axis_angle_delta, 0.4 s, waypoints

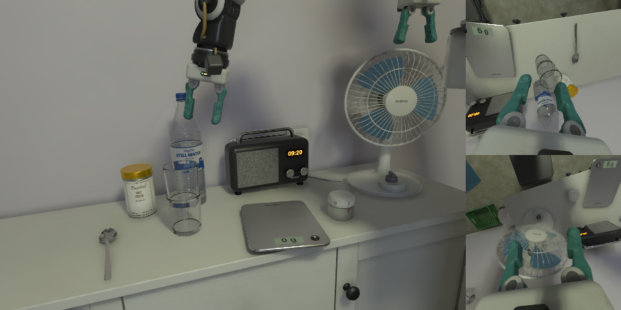R 338 47 415, 0 0 -100, 0 100 0, 72. L 340 540 286, 10 20 -97, 37 90 22, 38. Camera -238 641 360, 93 -25 -26, -28 -96 -5

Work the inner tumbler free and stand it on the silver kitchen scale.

right position: 0.0 0.0 0.0
left position: 6.9 1.1 -7.9; rotation: 0.55 -0.17 -0.82 9.1
